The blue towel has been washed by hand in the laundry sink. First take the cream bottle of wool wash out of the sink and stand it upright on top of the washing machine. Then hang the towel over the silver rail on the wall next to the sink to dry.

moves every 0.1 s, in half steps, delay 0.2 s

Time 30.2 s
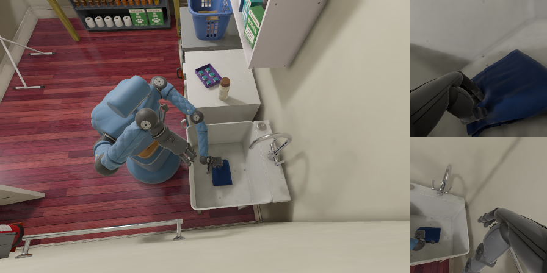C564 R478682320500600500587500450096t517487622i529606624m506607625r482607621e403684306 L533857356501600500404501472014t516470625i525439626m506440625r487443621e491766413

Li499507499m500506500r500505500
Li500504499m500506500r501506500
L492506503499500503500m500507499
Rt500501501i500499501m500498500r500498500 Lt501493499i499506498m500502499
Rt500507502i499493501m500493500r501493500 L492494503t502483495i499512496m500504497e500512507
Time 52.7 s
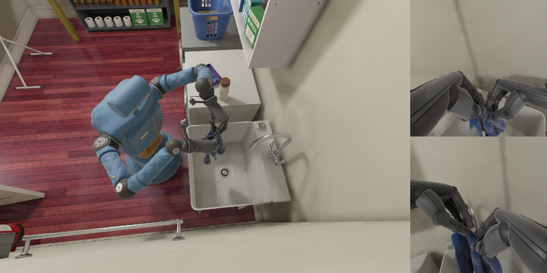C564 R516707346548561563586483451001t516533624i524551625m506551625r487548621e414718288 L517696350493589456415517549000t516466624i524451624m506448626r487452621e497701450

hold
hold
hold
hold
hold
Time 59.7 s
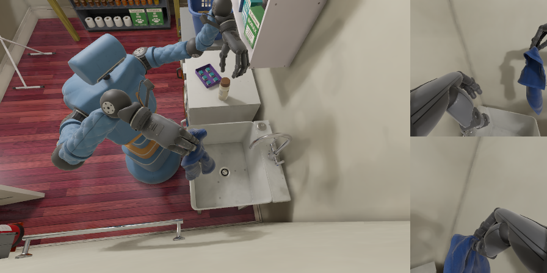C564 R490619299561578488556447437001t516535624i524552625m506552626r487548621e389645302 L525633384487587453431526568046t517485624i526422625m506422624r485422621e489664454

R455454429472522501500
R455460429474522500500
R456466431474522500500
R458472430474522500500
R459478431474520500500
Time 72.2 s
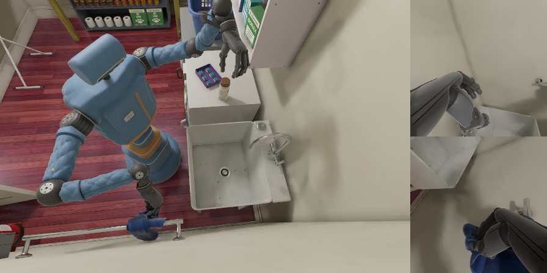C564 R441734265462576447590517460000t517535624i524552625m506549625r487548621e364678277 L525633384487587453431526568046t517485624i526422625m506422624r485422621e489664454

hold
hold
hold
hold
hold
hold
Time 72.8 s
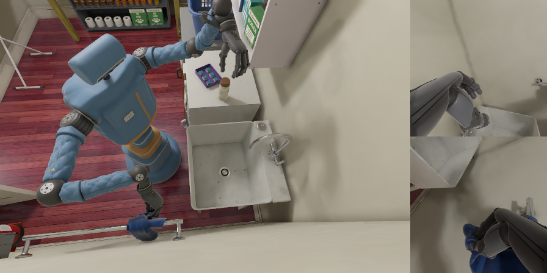C564 R441735264462576447590517460000t517535624i524552625m506549625r487548621e363678277 L525633384487587453431526568046t517485624i526422625m506422624r485422621e489664454

R498496501498500501500
hold
hold
hold
L497508495500498504500
L497524483501496509500
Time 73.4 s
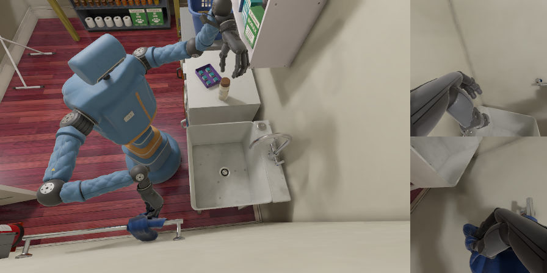C564 R441734264462575446590517460000t517535624i524552625m506549625r487548621e364678277 L525633384487587453431526568046t517485624i526422625m506422624r485422621e489664454

L497542469501492516500e508524490
L499558458501488523500
L498572449499484529500
L497582440500482531500
L495586437499482532500
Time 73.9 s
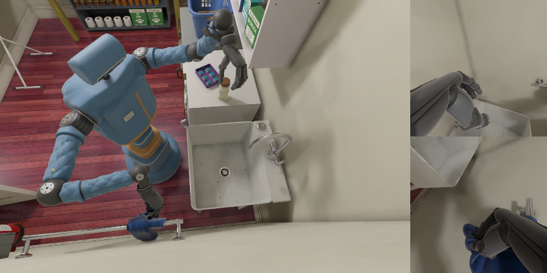C564 R441734264462575446590517460000t517535624i524552625m506549625r487548621e364678277 L524646374476584452422513561046t517485624i526422625m506422624r485422621e491672451

L496586438499482532500
L497586440500484533500
L497584440500484533500
L498586437500482533500
L496586438499482532500
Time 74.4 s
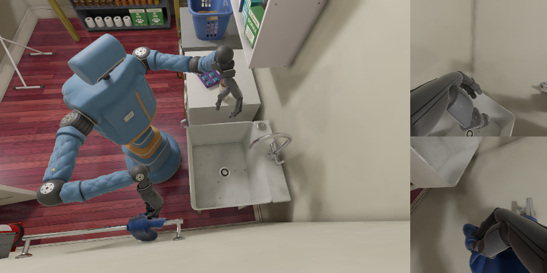C564 R441734264462575446590517460000t517535624i524552625m506549625r487548621e364678277 L524670356460574447413486547046t517485624i526422625m506422624r485422621e492686442

L496586438499482532500
L497586440501482532500
L496586438501482532500
L496586438499482532500
L496586441499482532500
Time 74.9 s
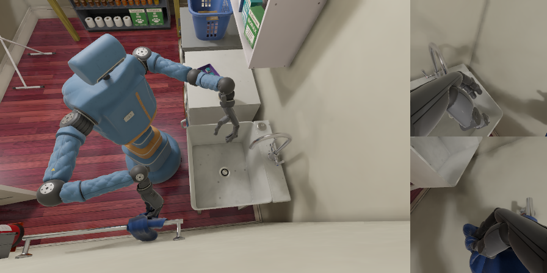C564 R441734264462575446590517460000t517535624i524552625m506549625r487548621e363678277 L523694338448560439415459532046t517485624i526422625m506422624r485422621e488697431

L495584444500482531500
L497574450501484528500
L495560458500486522500e476486458
L495542473500490514500e483480470
L498526485499494510500e483478477
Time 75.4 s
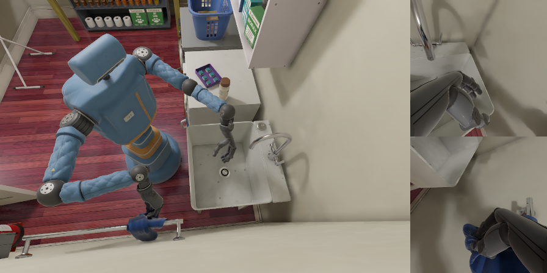C564 R441734264462575446590517460000t517535624i524552625m506549625r487548621e363678277 L522716321443545431425436520046t517485624i526422625m506422624r485422621e481700419

L500512496499496506500
hold
hold
hold
R499498503
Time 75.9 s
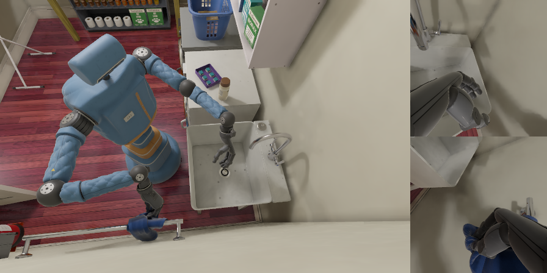C564 R441734264462575446590517460000t517535624i524552625m506549625r487548621e363678277 L522719319443542429428433518046t517485624i526422625m506422624r485422621e479697416

hold
L495496508
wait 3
Rm500490494
Rt503524490i499488495m500499497r499508501
Rt501500498i501510501m500512500r498521502
Rt500482500i502522500m500527500r498528501
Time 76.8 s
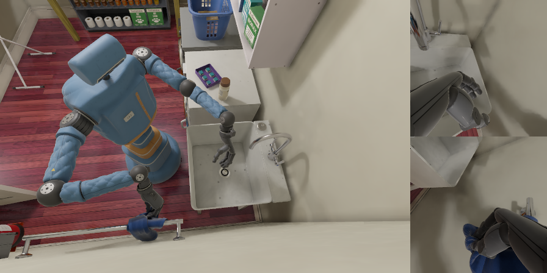C564 R441735264462575446590517460000t517535624i524552625m506549625r487548621e364678277 L522719319443542429428433518046t517485624i526422625m506422624r485422621e480698417

Rt500478500i502525499m500527501r498521500
Rt500478500i502521497m500519499r499511498
Rt500491500i501510499m500508500r499507498
Rt500498500i500502500m500502500r500504499
hold
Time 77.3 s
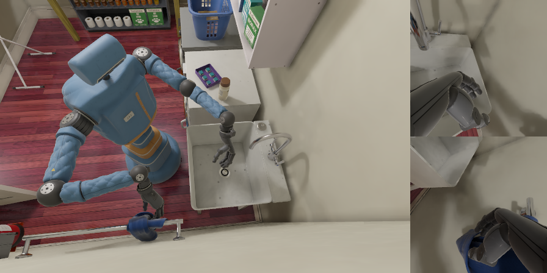C564 R441735264462575446590517460047t517514623i526578624m506578624r485575622e364678277 L522719319443542429428433518046t517485624i526422625m506422624r485422621e480698417

Rt500502500m500499500
hold
hold
hold
hold
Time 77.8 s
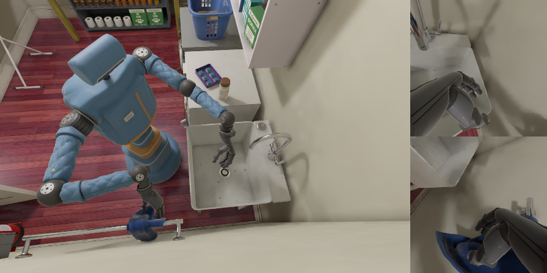C564 R441735264462575446590517460046t517515623i526578625m506579625r485579621e364678277 L522719319443542429428433518046t517485624i526422625m506422624r485422621e480698417

hold
hold
hold
hold
R499496506
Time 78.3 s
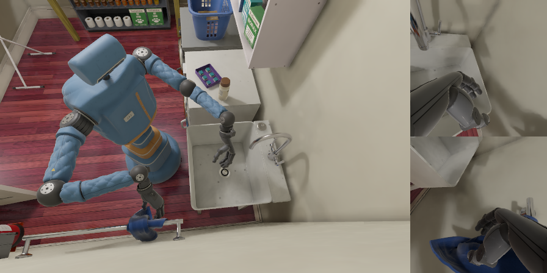C564 R441735264462575446590517460046t517515623i526578625m506578625r485579621e364678277 L522719319443542429428433518046t517485624i526422625m506422624r485422621e480698417

R501492513
R503486524
R504480536
R503476546
R504476554
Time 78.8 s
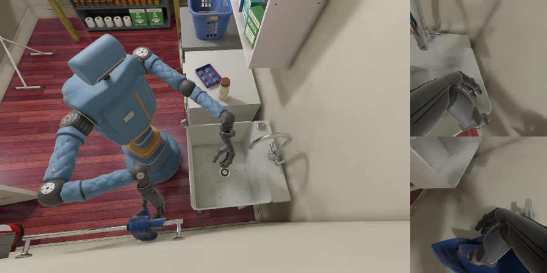C564 R442733267462575446590517460046t517515623i526578625m506578625r485579621e365677278 L522719319443542429428433518046t517485624i526422625m506422624r485422621e480698417

R502478563
R495482574
R489486583
R483488589
R479492589
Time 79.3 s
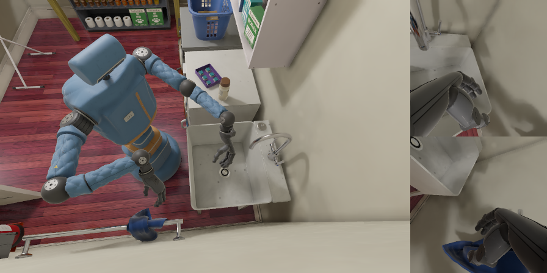C564 R442728284462575446590517460046t517515623i526578625m506578625r485579621e372673280 L522719319443542429428433518046t517485624i526422625m506422624r485422621e480698417

R479494579
R484496565e534474521
R489498547e526470519
R493496530e515478512
R495496515e506488506
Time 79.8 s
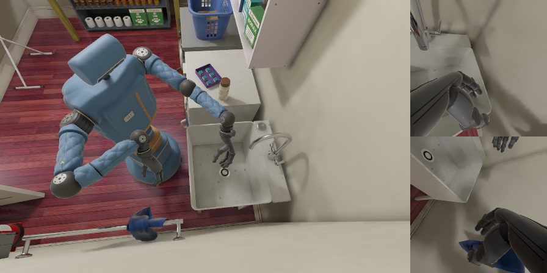C564 R437727304462575446590517460046t517515623i526578625m506578625r485579621e381667285 L522719319443542429428433518046t517485624i526422625m506422624r485422621e480698416

Re504498502
hold
hold
hold
hold
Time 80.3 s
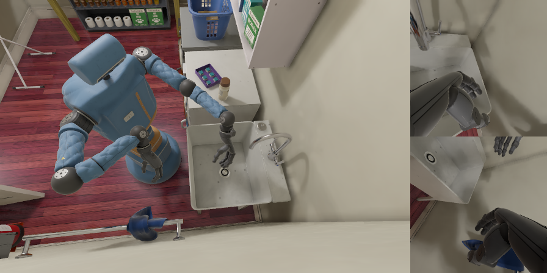C564 R437727306462575446590517460046t517515623i526578625m506578625r485579621e382666286 L522719319443542429428433518046t517485624i526422625m506422624r485422621e480698417

hold
hold
hold
hold
hold
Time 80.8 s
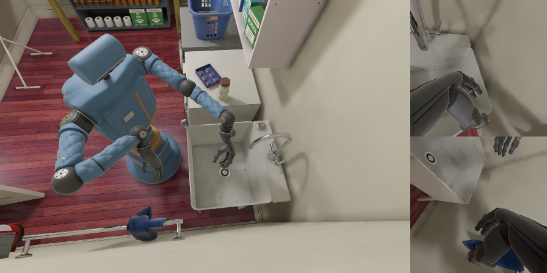C564 R437727306462575446590517460046t517515623i526578625m506578625r485579621e382666286 L522719319443542429428433518046t517485624i526422625m506422624r485422621e480698417

hold
hold
hold
hold
hold
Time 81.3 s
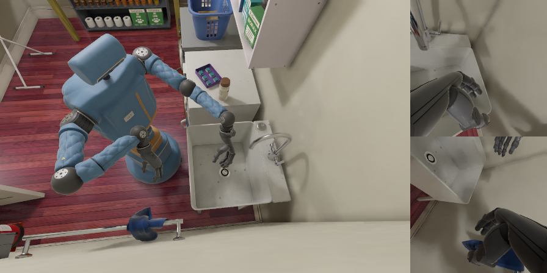C564 R437727306462575446590517460046t517515623i526578625m506578625r485579621e382666286 L522719319443542429428433518046t517485624i526422625m506422624r485422621e480698417

hold
hold
hold
hold
hold
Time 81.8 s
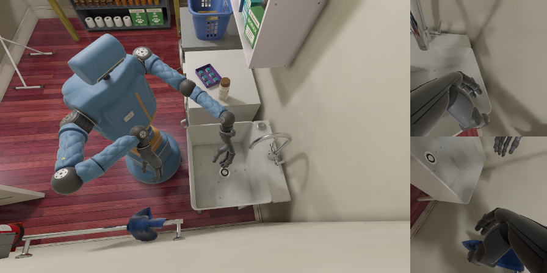C564 R437727306462575446590517460046t517515623i526578625m506578625r485579621e382666286 L522719319443542429428433518046t517485624i526422625m506422624r485422621e480698417

done
